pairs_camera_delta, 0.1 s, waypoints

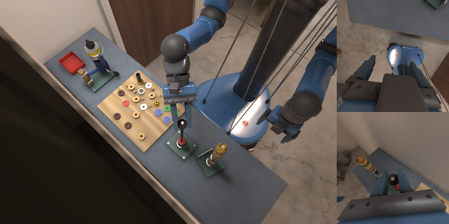R 43 36 652, 11 94 32, -99 12 0, 30. L 384 67 787, 5 39 92, -72 -63 30, 94. Base. Camera 892, -5 -39 -92

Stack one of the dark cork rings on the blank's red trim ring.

R: position x=+5 y=+44 z=+105 rotation rx=+0.0 ry=+0.0 rz=+0.1 grip=-3 | L: position x=+0 y=+0 z=-1 | base forward=+0 left=-1 turn_left=+0.0
